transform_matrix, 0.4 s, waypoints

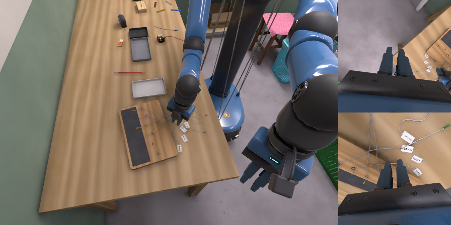R 629 -52 74, 6 -11 -99, 4 99 -10, 14. L 816 216 330, 28 0 -96, -24 -97 -7, 14. Camera 976 100 739, -47 -25 -85, -48 88 0
right matrix: -0.997 0.037 0.061 0.629 0.030 0.994 -0.106 -0.052 -0.065 -0.103 -0.993 0.074; gripper: 0.014
left matrix: 0.929 -0.242 0.279 0.816 -0.252 -0.968 -0.003 0.216 0.271 -0.067 -0.960 0.330; gripper: 0.014

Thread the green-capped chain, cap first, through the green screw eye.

right matrix: -0.671 0.739 0.056 0.607 0.729 0.672 -0.129 0.010 -0.133 -0.046 -0.990 0.059
left matrix: 0.929 -0.242 0.279 0.816 -0.251 -0.968 -0.004 0.216 0.271 -0.067 -0.960 0.331
